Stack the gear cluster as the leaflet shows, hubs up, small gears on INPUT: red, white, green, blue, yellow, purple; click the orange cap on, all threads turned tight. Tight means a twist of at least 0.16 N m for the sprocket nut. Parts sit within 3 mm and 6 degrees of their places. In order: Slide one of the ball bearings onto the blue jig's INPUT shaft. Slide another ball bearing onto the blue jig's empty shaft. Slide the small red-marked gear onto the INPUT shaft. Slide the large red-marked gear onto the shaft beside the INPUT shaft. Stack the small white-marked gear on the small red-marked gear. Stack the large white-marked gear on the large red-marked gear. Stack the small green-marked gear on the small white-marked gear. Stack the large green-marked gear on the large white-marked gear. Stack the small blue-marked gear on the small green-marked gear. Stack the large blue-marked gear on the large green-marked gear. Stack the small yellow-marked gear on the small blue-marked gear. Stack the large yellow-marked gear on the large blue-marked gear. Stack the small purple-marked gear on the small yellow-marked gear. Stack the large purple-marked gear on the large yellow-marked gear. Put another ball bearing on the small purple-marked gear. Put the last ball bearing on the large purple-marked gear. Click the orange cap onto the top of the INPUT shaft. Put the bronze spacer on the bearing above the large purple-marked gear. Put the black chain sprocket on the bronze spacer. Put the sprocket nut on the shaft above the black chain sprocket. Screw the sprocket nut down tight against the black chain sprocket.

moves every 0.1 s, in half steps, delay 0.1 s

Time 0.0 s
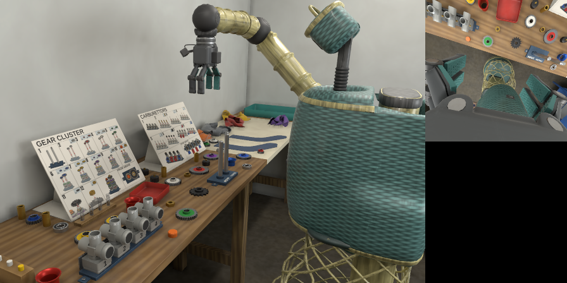C517 R498545540500600500541500591112e551494647

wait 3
Re498496500
Re496492503
Re496488503
R500502498e496488503
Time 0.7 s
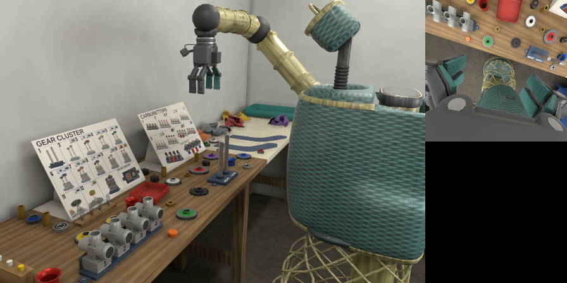C517 R498545540500600500541500591112e550492647

Re494486503
Re494484503
Re495482505
Re493480505
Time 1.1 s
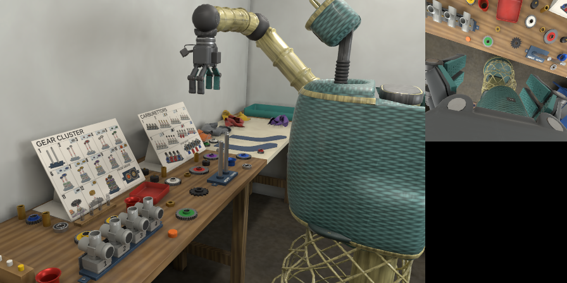C517 R498546539500600500541500591112e549489647

R500500500e493476505
Re493476505
Re490476503
Re490474503
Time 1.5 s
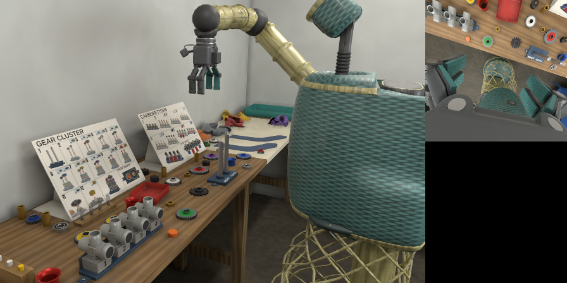C517 R498546540500600500541500591112e547484648

Re490472503
Re490472503
Re488472504
R502500500e488472504
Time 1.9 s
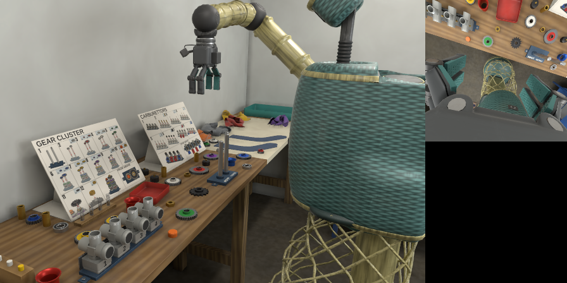C517 R497546540500600500541500591112e545478649

Re488472504
Re488472502
Re488472502
Re488472502
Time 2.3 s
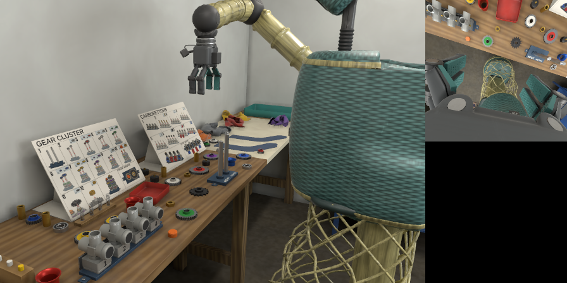C517 R498546540500600500541500591112e542471649

Re488472500
Re488472500
Re488472500
R500498500e488472500
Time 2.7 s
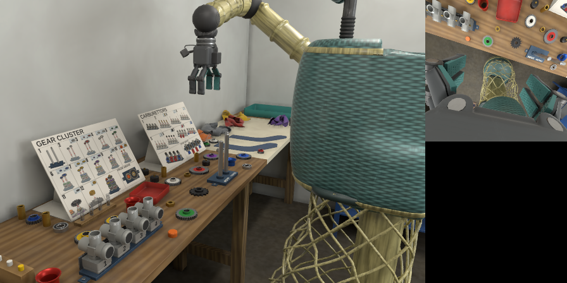C517 R498546540500600500541500591112e539465649

Re488472500
Re488472500
Re488472498
Re488472498
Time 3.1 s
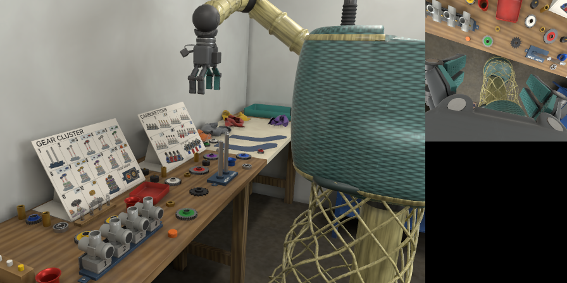C517 R498546540500600500541500591112e537459649

Re488472498
Re488474498
Re488476498
R502498500e488478498
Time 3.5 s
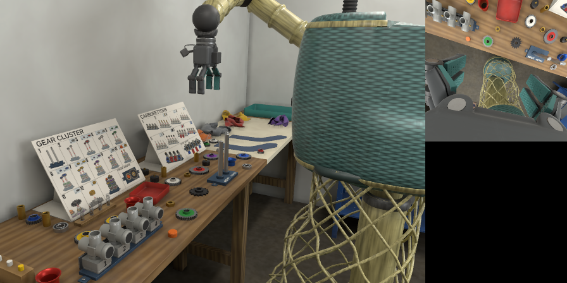C517 R498546540500600500541500591112e534454648

Re491480497
Re494484499
Re494486499
Re494488499
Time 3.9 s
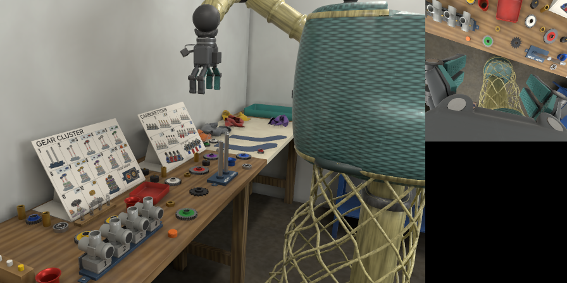C517 R498546540500600500541500591112e532450648

hold
Re496492499
hold
hold
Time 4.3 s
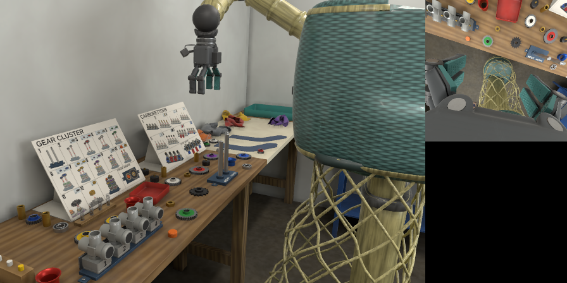C517 R498546540500600500541500591112e531448647

hold
hold
hold
B500500502
B500500509
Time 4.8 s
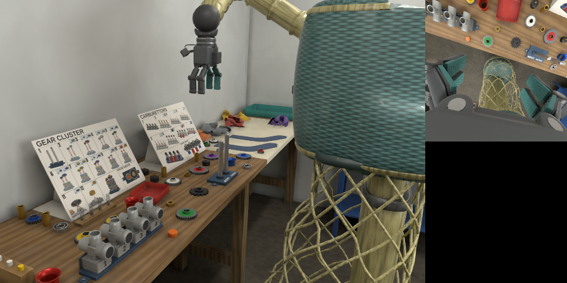C517 R498546539500600500541500591112e531448647

B500500521
B500500533
R497500496 B500500544
B500500554
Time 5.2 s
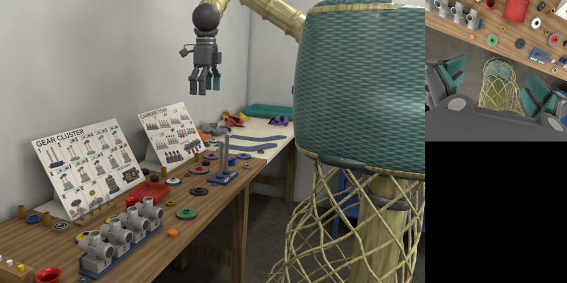C517 R498546528500600500532500595112e521448638

R501498496 B500500563
B500500569
B500500574
R500500498 B500500577
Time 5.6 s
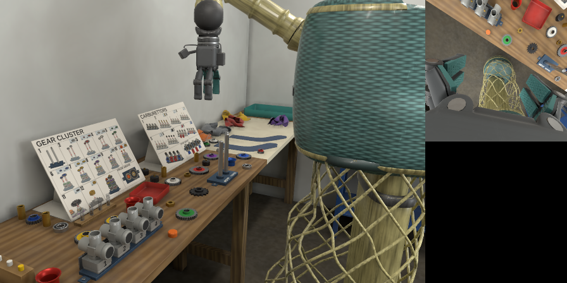C517 R501545503500600500512500599112e502448616

B500500578
B500500576
B500500572
B500500567
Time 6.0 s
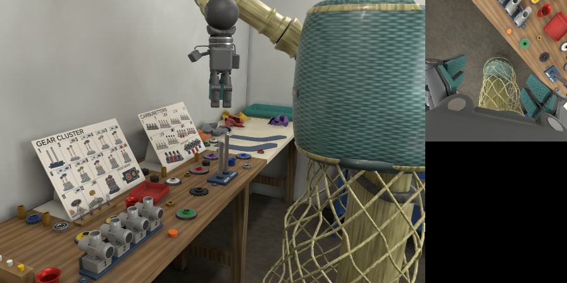C517 R512545476500600500489500599112e486448586

B500500560
B500500551
B500500540
R500500502 B500500528
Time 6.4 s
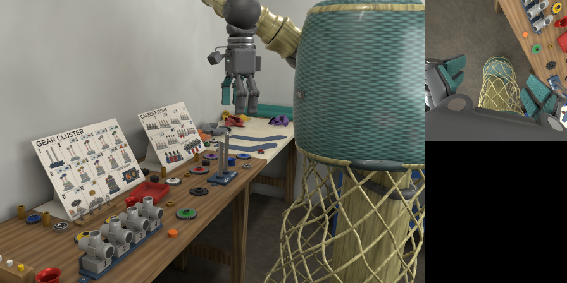C517 R522545459500600500474500597112e480448564

B500500517
R499500504 B498500506
B490500500
B478500499
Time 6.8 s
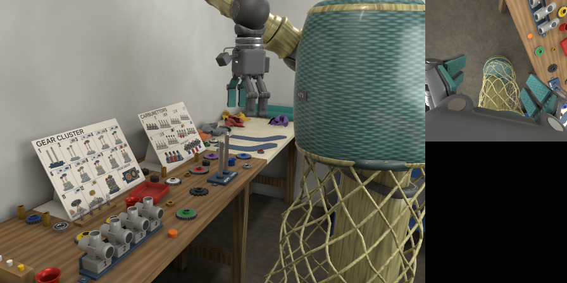C517 R525546457500600500471500596112e480448561

B465500500
R510494500 B454500500
B446500500
B440500500
